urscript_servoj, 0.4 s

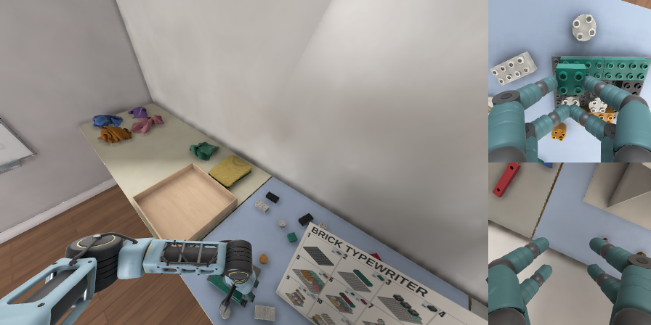R joints 80 125 -92 103 93 -78 -97, 202 -621 261, 0 0 -100, 28 96 0, 45, tips 19 -31 131, 19 30 131, -19 30 131, -19 -30 131. L joints 50 21 -96 108 49 -83 -30, 278 0 72, -3 -2 -100, 52 85 -3, 24, tips 18 21 130, 19 -19 130, -19 -5 125, -19 5 125. Torso joints 770. Base. Camera 135 -5 737, 74 -2 -67, -3 -100 0
servoj([1.3896, 2.1887, -1.6048, 1.7959, 1.6308, -1.3659, -1.6904]) # right
rq_move(152) # right
set_thumb([0.019, -0.031, 0.131]) # right
set_index([0.019, 0.030, 0.131]) # right
set_middle([-0.019, 0.030, 0.131]) # right
set_ring([-0.019, -0.030, 0.131]) # right
servoj([0.8653, 0.3607, -1.6754, 1.8836, 0.8549, -1.4435, -0.5230]) # left
rq_move(199) # left
set_thumb([0.018, 0.021, 0.130]) # left
set_index([0.019, -0.019, 0.130]) # left
set_middle([-0.019, -0.005, 0.125]) # left
set_ring([-0.019, 0.005, 0.125]) # left
set_torso([0.770])
set_base([0.000, 0.000, 0.0000])

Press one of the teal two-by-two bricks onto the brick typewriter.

set_middle([-0.019, 0.031, 0.131]) # right
servoj([0.8408, 0.3464, -1.6977, 1.8323, 0.8196, -1.4042, -0.5319]) # left
rq_move(233) # left
set_thumb([0.018, -0.008, 0.116]) # left
set_index([0.019, 0.025, 0.098]) # left
set_middle([-0.019, 0.024, 0.103]) # left
set_ring([-0.019, -0.024, 0.104]) # left
set_base([0.000, 0.000, 0.0003])
